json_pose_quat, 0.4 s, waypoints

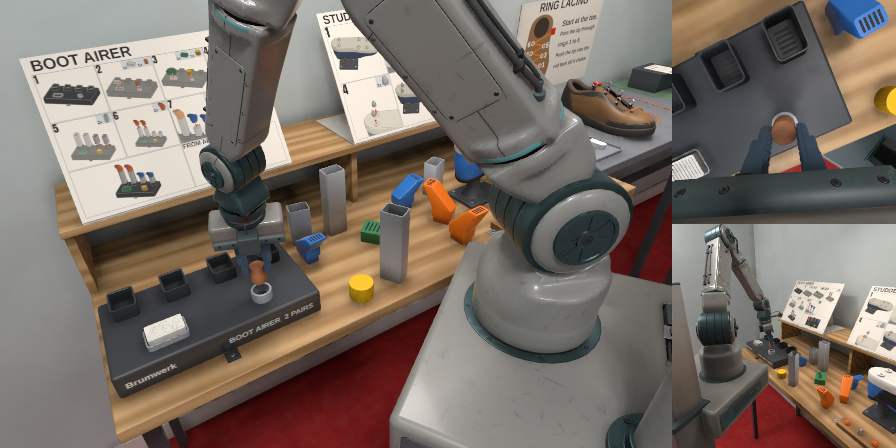R 499 41 122, 12 -16 -98, -79 -61 0, 27. Base. Camera 80 495 603, 41 -72 -56, -88 -46 -5
{"arm": {"position": [0.499, 0.041, 0.122], "rotation": [0.045, 0.893, -0.439, 0.090], "gripper": 0.027}, "base": [0.000, 0.000, 0.000]}

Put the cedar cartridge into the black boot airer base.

{"arm": {"position": [0.499, 0.041, 0.112], "rotation": [0.043, 0.893, -0.439, 0.090], "gripper": 0.013}}
